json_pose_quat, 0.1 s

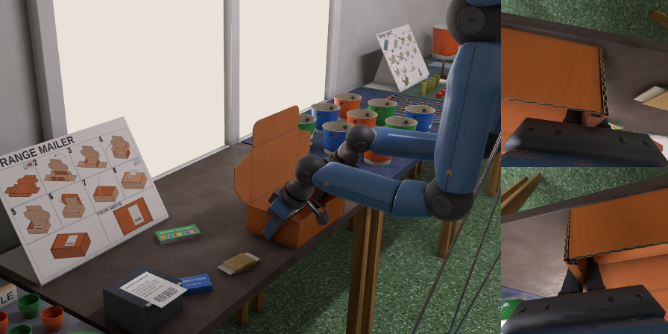R 507 -17 805, 51 -2 -86, 4 100 0, 13. L 516 218 787, 49 -2 -87, 3 100 -1, 13. Base. Camera -217 1376 1513, 53 -76 -37, -82 -57 1
{"right": {"position": [0.507, -0.017, 0.805], "rotation": [0.263, 0.017, 0.965, -0.007], "gripper": 0.013}, "left": {"position": [0.516, 0.218, 0.787], "rotation": [0.253, 0.016, 0.967, -0.007], "gripper": 0.013}, "base": [0.000, 0.000, 0.000]}

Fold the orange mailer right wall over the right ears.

{"right": {"position": [0.519, 0.011, 0.804], "rotation": [0.258, 0.008, 0.966, -0.001], "gripper": 0.007}, "left": {"position": [0.522, 0.246, 0.784], "rotation": [0.257, 0.007, 0.966, -0.001], "gripper": 0.004}}
